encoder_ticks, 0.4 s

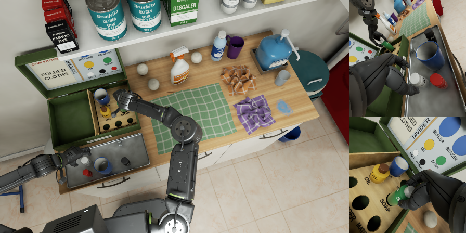R joints 99 24 -114 79 77 -39 40, 642 -51 1014, 2 0 -100, 89 45 2, 33, tips 13 14 105, 19 60 106, 5 59 105, -9 36 47, -18 35 43. L joints 101 67 -117 134 67 -40 23, 401 149 1001, 0 0 -100, -60 80 0, 58, tips 13 -6 105, 20 -75 105, 6 -77 105, -8 -34 56, -18 -33 50. Torso joints 783. Base. Camera 117 -214 2077, 36 -7 -93, -17 -98 1
3173,2317,750,2951,2923,1606,2504,33,13,14,105,19,60,106,5,59,105,-9,36,47,-18,35,43,3194,2805,722,3573,2815,1594,2306,58,13,-6,105,20,-75,105,6,-77,105,-8,-34,56,-18,-33,50,783,0,0,2048

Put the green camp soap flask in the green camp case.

3163,2319,743,2960,2884,1619,2534,18,14,39,99,17,47,102,5,48,101,-9,36,47,-18,34,44,3172,2800,718,3566,2784,1606,2318,45,13,-15,104,20,-70,105,5,-71,105,-9,-34,55,-18,-33,50,783,0,0,2048
